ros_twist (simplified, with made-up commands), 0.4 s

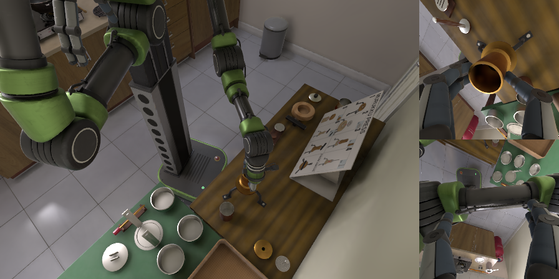R 111 -396 1627, 0 0 -100, 18 -98 0, 126, tips 0 -75 146, 12 74 147, -12 74 147. L 473 -288 1047, -14 27 -95, 44 -85 -31, 52, tips 0 35 145, 12 -35 146, -12 -35 147. Base. Camera 516 -705 1901, -25 50 -83, 91 41 -3

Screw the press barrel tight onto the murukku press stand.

right_twist: {linear: {x: 0.000, y: 0.000, z: 0.000}, angular: {x: 0.00, y: 0.00, z: 0.00}}
right_gripper: {position: 0.126}
right_thumb: {thumb_x: 0.000, thumb_y: 0.000, thumb_z: 0.000}
right_index: {index_x: 0.000, index_y: 0.000, index_z: 0.000}
right_middle: {middle_x: 0.000, middle_y: 0.000, middle_z: 0.000}
left_twist: {linear: {x: -0.005, y: 0.002, z: -0.001}, angular: {x: 0.00, y: 0.00, z: -1.91}}
left_gripper: {position: 0.038}
left_thumb: {thumb_x: 0.000, thumb_y: 0.000, thumb_z: 0.000}
left_index: {index_x: 0.000, index_y: 0.000, index_z: 0.000}
left_middle: {middle_x: 0.000, middle_y: 0.000, middle_z: 0.000}
cmd_vel: {linear: {x: 0.000, y: 0.000}, angular: {z: 0.000}}
